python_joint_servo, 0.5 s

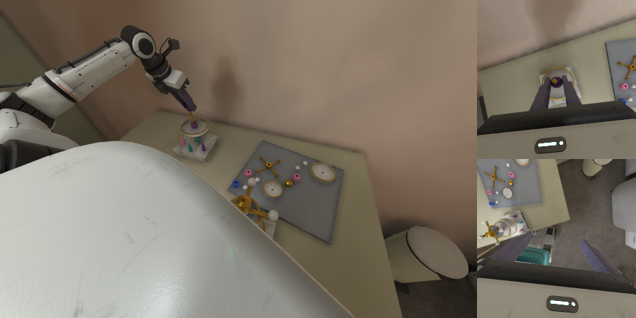R joints 157 38 -115 101 -37 102 -123, 325 -181 474, 0 0 -100, 0 -100 0, 128. L joints 124 105 -110 102 79 -79 13, 402 606 221, 42 12 -90, 27 -96 0, 30. Torso joints 356. Base. Head 45 49. Camera 125 55 562, 47 46 -75, 70 -71 0
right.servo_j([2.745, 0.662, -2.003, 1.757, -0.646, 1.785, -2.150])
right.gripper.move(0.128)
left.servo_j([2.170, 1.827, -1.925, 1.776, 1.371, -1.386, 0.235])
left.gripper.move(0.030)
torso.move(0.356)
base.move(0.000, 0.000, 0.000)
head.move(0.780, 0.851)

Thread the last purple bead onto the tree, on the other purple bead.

right.servo_j([2.745, 0.663, -2.003, 1.759, -0.646, 1.783, -2.150])
left.servo_j([2.111, 1.854, -2.062, 1.778, 1.332, -1.190, 0.246])
left.gripper.move(0.045)
torso.move(0.357)
